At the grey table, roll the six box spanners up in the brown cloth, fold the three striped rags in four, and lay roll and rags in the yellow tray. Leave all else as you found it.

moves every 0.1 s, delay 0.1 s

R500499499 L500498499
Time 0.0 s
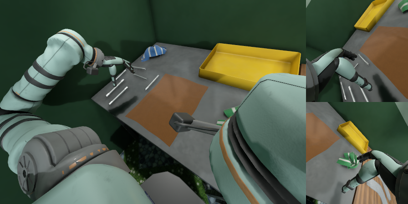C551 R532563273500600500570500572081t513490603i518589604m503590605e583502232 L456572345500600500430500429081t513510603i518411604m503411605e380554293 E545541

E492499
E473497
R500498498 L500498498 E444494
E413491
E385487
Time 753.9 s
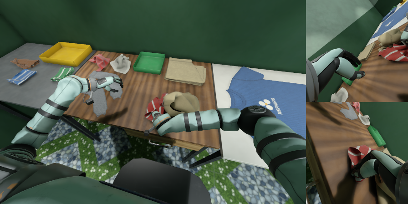C554 R500647319500600503478497598000t511532605i517533602m503539605e575578286 L452607349538588527428547449022t513478604i518443605m504443605e386596264 E514549

hold
R502501498
R501501497
hold
hold
R501501498
hold
hold
Rt507534481
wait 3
R501499498
R501497498
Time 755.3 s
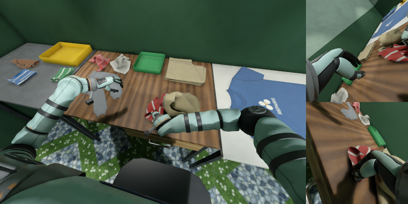C554 R500647319500600503478497598000t510533604i517533602m503540606e576578285 L452607349538588527428547449022t513478604i518443605m504443605e386596264 E514549

R501494499
R500491499
R500488499
R499485499502500500500
R498484499503500501500
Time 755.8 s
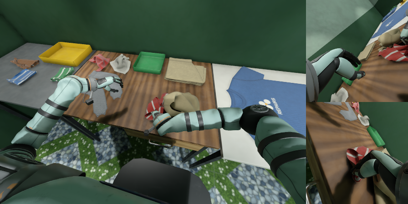C554 R500643318500600503479497598000t510534604i517533602m502540606e576576286 L452607349538588527428547449022t513478604i518443605m504443605e386596264 E514549

R498483500503500501500e500492503
R497483500503500501500e499492504
R497484501504500501500e499494503
R498488500
R499492499502500500500
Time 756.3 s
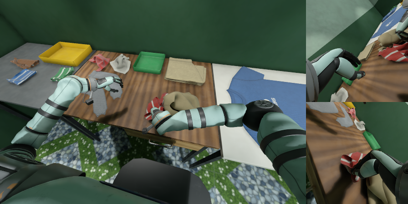C554 R498634319498600509479491597000t510534604i517533602m502540606e576572287 L452607349538588527428547449022t513478604i518443605m504443605e386596264 E514549

R500495499
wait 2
R500499499
hold
R500497500
R499494500501500500500
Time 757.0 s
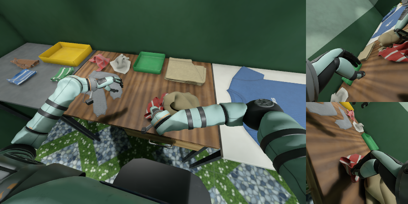C554 R498633319498599510479490597000t510534604i517533602m502540606e576572287 L452607349538588527428547449022t513478604i518443605m504443605e386596264 E514549

R497491501503500501500
R495488502504500501500
R494485503504500501500
R493484504504500501500
R493484504504500501500
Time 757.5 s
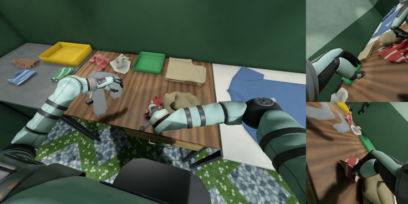C554 R495628321497599515479485596000t510534604i517533602m502540606e575571288 L452607349538588527428547449022t513478604i518443605m504443605e386596264 E514549

R493484503505500501500
R494484503505500501500e494493503
R494484504504500501500
R494484504504500501500
R494483504504500501500
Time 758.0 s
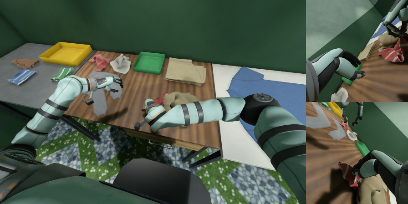C554 R491620324495597523479477595000t510534604i517533602m502540606e572568290 L452607349538588527428547449022t513478604i518443605m504443605e386596264 E514549

R494483505504500501500
R495484504504500501500
R495484504504500501500
R494483504504500501500e494491504
R494483504504500501500
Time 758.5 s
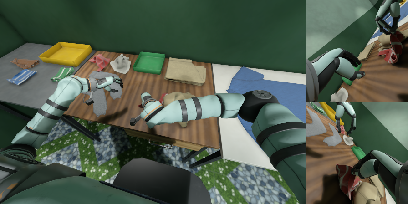C554 R488612327493595530480469593000t510534604i517533602m502540606e570566291 L452607349538588527428547449022t513478604i518443605m504443605e386596264 E514549

R495484504503500501500
R495485504503500501500
R496486503503500500500
R497490502502500500500
R498493501
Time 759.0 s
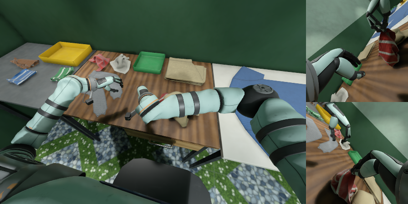C554 R484603330492593535480464591000t510534604i517533602m502540606e567562292 L452607349538588527428547449022t513478604i518443605m504443605e386596264 E514549

R500495500501500500500
hold
hold
hold
hold
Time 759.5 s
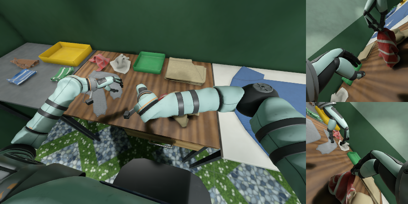C554 R484602331492593536480463591000t510534604i517533602m502540606e567561292 L452607349538588527428547449022t513478604i518443605m504443605e386596264 E514549

hold
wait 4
R500497499 L499498498
R499495500501500501500 L498498498499500500500
R498491502502499501500 L496498498498500499500
R498489504503499500500 L493497497497501499500
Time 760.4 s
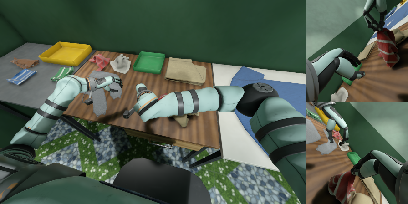C554 R483601331492593537480462590000t510534604i517533602m502540606e567561292 L451607349538589526428546448022t513478604i518443605m504443605e385596264 E514549

R498487505503499500500 L491497496496501499500
R497486505503499501500e498491502 L491497497496500499500
R497485504503499501500e497491502 L490497497496500500500
R497485504503499501500e497493501 L490497496496501499500
R497485505504499501500e497494501 L491497496496501499500
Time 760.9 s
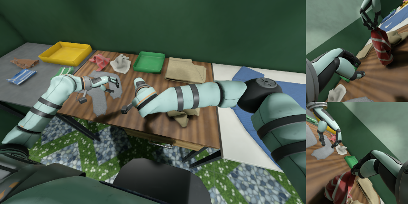C554 R481594335490590541479457588000t510534604i517533602m502540606e566557293 L446606347540590520428544446022t513478604i518443605m504443605e383592263 E514549

R497485505504499501500e497493501 L491497497496501499500
R497486505503499501500 L491497497495501499500
R497486506503499501500 L490497496495501499500
R497486505503499501500 L491497497495500499500
R497485505503500501500 L491498497494500499500
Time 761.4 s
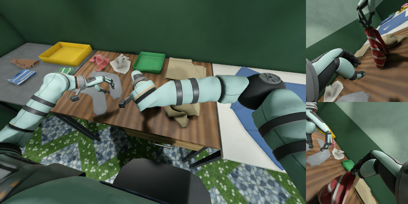C554 R479587339488588547478452585000t510534604i517533602m502540606e565554294 L441606346542590511428541443022t513478604i518443605m504443605e380589262 E514549

R497485506504500501500 L491498497494501498500
R497486506504499501500 L491497497494501498500
R498486506503499501500 L491497498494500498500
R498486506503499501500 L491497498494500498500
R497486506503499501500e497490501 L491497497494501499500
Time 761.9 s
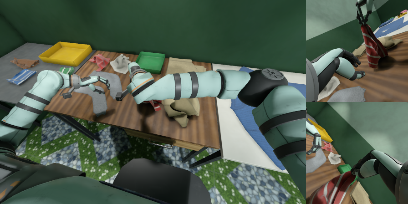C554 R477580343486585551478447582000t510534604i517533602m502540606e564551294 L435605345546589500429537439022t513478604i518443605m504443605e378586263 E514549

R497486505503499501500 L492497497494501499500
R498486504503499501500 L492497498494501498500
R498488504503499501500 L493497498495500498500
R499491503 L496498498497500499500
R500493501501500500500 L498498498498500500500
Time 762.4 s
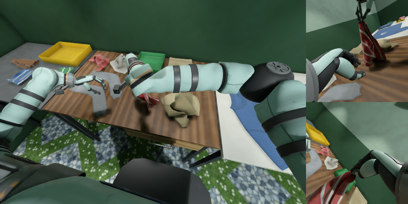C554 R475573347483581556477442578000t510534604i517533602m502540606e563546294 L430604343549586489430532436022t513478604i518443605m504443605e377582264 E514549

R500496500501500500500 L499498498
hold
hold
hold
hold
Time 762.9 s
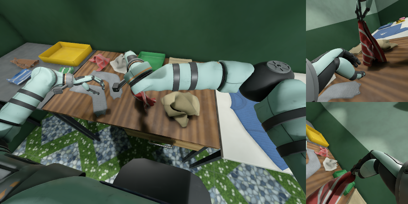C554 R475572347483581556477441578000t510534604i517533602m502540606e562546294 L430604343549586488430531436022t513478604i518443605m504443605e377581264 E514549

hold
hold
hold
hold
hold
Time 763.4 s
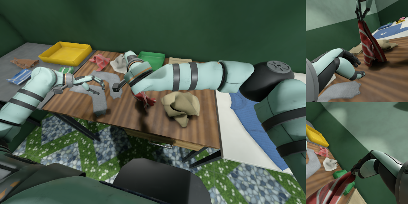C554 R475572347483581556477441578000t510534604i517533602m502540606e562546294 L430604343549586488430531436022t513478604i518443605m504443605e377581264 E514549

hold
hold
hold
hold
hold
hold
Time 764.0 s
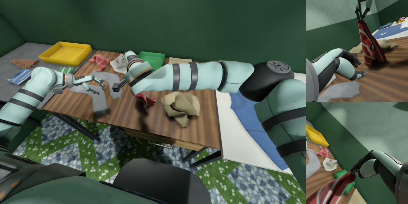C554 R475572347483581556477441578000t510534604i517533602m502540606e562546294 L430604343549586488430531436022t513478604i518443605m504443605e377581264 E514549

hold
R502495498
R503492499501499500500
R505488499502498501500
R506484499503497501500
R507481499503497501500e509489499
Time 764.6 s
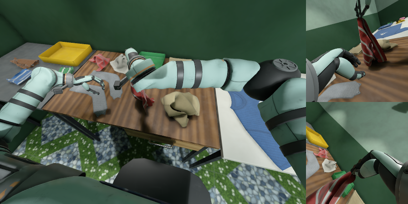C554 R476568347481580557476440576000t510534604i517533602m502540606e564545294 L430604343549586488430531436022t513478604i518443605m504443605e377581264 E514549

R507479500503497501500e511487498
R507478500504496501500e511489498
R507478500504496501500
R508479500503496501500
R508479500503495502500
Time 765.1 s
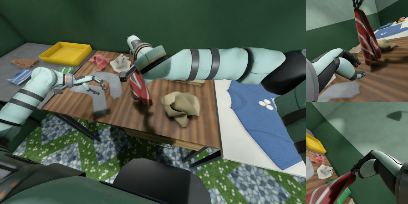C554 R479557348476576561472434570000t510534604i517533602m502540606e570539293 L430604343549586488430531436022t513478604i518443605m504443605e377582264 E514549

R508478500503494502500
R509479500503493501500
R509479500503492501500e516487494
R509479500502492502500
R509480500502493502500
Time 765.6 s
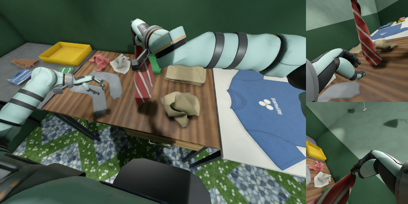C554 R483546349466572561465430563000t510534604i517533602m502541606e579534291 L430604343549586488430531436022t513478604i518443605m504443605e377582264 E514549

R507482500502494501500
R505487500502495501500
R504492500501497501500
R502495499
hold
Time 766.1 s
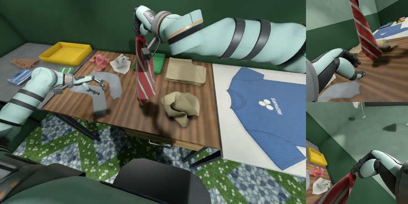C554 R486540350459569559461428558000t510534604i517533602m502541606e584530288 L430605343549586488430531436022t513478604i518443605m504443605e377582264 E514549

hold
hold
hold
hold
hold
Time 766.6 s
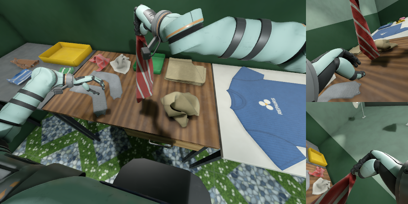C554 R486540350459569559461428558000t510534604i517533602m502541606e584530288 L430605343549586488430531436022t513478604i518443605m504443605e377582264 E514549

hold
hold
hold
hold
hold
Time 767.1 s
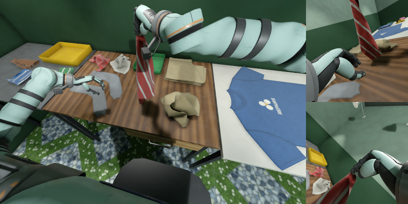C554 R486540350459569559461428558000t510534604i517533602m502541606e584530288 L430605343549586488430531436022t513478604i518443605m504443605e377582264 E514549

hold
hold
hold
hold
hold
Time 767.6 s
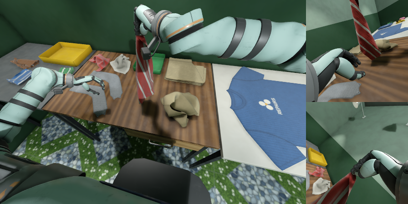C554 R486540350459569559461428558000t510534604i517533602m502541606e584530288 L430605343549586488430531436022t513478604i518443605m504443605e377582264 E514549

hold
hold
hold
hold
hold
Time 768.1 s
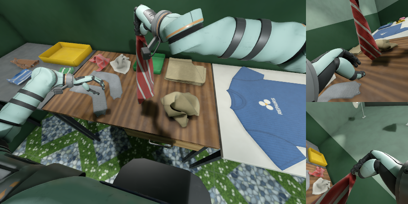C554 R486540350459569559461428558000t510534604i517533602m502541606e584530288 L430605343549586488430531436022t513478604i518443605m504443605e377582264 E514549

hold
hold
hold
hold
hold
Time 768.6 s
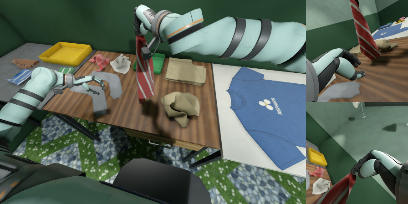C554 R486540350459569559461428558000t510534604i517533602m502541606e584530288 L430605343549586488430531436022t513478604i518443605m504443605e377582264 E514549

hold
hold
hold
hold
hold
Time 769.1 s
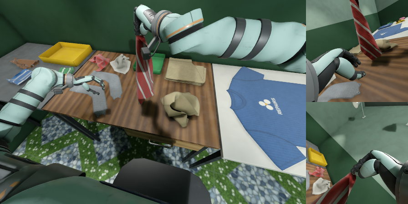C554 R486540350459569559461428558000t510534604i517533602m502541606e584530288 L430605343549586488430531436022t513478604i518443605m504443605e377582264 E514549

hold
B500503500
B500508500
B499512500
B499517500
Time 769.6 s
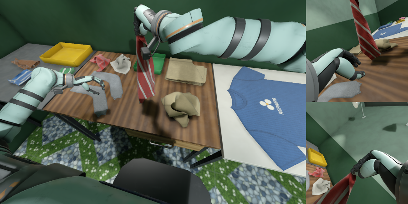C554 R485539350459569559462428558000t510534604i517533602m502541606e583530289 L428604344549586488430531436022t513478604i518443605m504443605e375582265 E514549

B499522500
B499526500
R500499499 B498530500
B498534500
L500498499 B498538500
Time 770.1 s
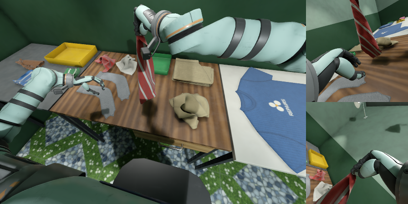C554 R480541354459569559461428558000t510534604i517533602m502541606e580532292 L424606347549586488430531436022t513478604i518443605m504443605e373583268 E514549

B498542500
B497546499
B497550499
B497553500
B497556500
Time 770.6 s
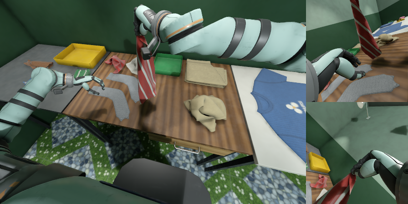C554 R483540353459569559462428558000t510534604i517533602m502541606e584531291 L427605347549586488430531436022t513478604i518443605m504443605e377582267 E514549

B497558500
B497561500
B497564500
B496566500
B496567500
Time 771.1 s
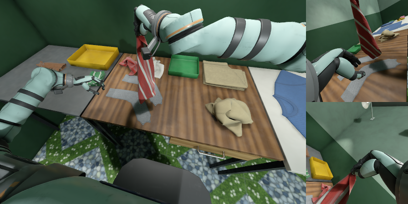C554 R475543354459569559461428558000t510534604i517533602m502541606e573533293 L419607347549586488430531435022t513478604i518443605m504443605e366585268 E514549

B496569499
B496570499
B496571500
B496572500
B496572500
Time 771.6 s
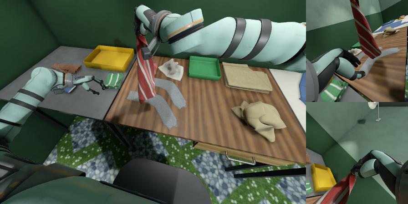C555 R484542351458569559461428557000t510534604i517533602m502541606e587533290 L428607344549586489431531435022t513478604i518443605m504443605e380584263 E514549

B496572500
B497572500
B497571499
B496570499
B496569500
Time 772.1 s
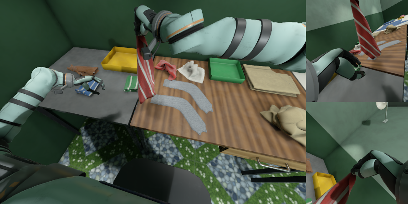C554 R483539353460569560462428558000t510534604i517533602m502541606e585529290 L427604346549586488429531436022t513478604i518443605m504443605e377581267 E514549

B496567500
B496565500
B497563500
B497561500
B497559500
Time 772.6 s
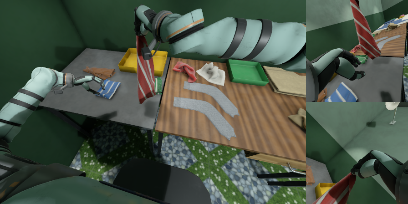C554 R477541351459569559461428557000t510534604i517533602m502541606e580531290 L421605345549586488430531435022t513478604i518443605m504443605e372582265 E514549

B497556500
B497553499
B497550499
B497546500
B498542500
